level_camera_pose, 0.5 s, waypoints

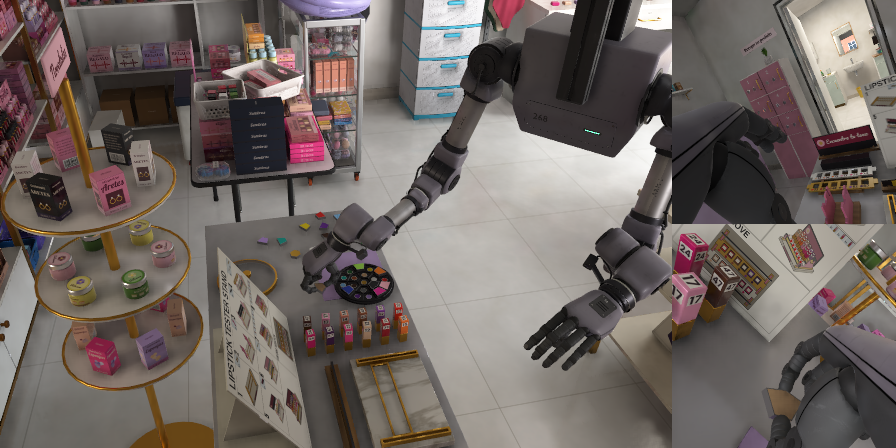R -43 1057 1177, 0 100 4, -94 1 -35, 11, tips 15 27 108, 22 62 109, 5 44 64, -12 41 57, -28 39 51. L 383 790 729, -53 84 -13, 64 49 59, 96, tips 15 12 123, 26 -105 124, 5 -106 125, -16 -106 122, -40 -102 103. Base. Camera 1102, 0 58 81, 100 0 0
R489764544500600504406501465011t500500500i500500500m500500500r500500500l500500500 L596697432447584487564549559096t500500500i500500500m500500500r500500500l500500500 B500500500

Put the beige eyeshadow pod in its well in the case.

R493764543499600507401498515000t501505498i500494498m500501499r500501499
